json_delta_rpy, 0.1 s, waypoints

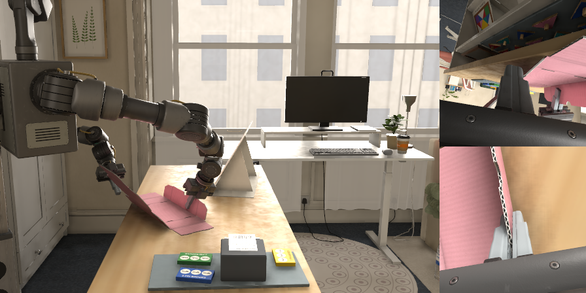R 569 -108 26, -15 52 -84, 97 -6 -21, 3. L 392 148 48, -5 -77 -64, 100 -6 0, 0. Base. Camera -328 -1518 603, 58 79 -20, 80 -59 0

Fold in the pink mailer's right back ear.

{"right": {"position": {"x": 0.3, "y": -0.5, "z": -2.5}, "rotation": {"roll": -0.1, "pitch": 0.1, "yaw": -0.5}, "grip": 0.01}, "left": {"position": {"x": 1.4, "y": -0.5, "z": -1.1}, "rotation": {"roll": -0.1, "pitch": 0.1, "yaw": 0.0}}, "base": {"forward": 0.2, "left": 0.0, "turn_left": 0.0}}
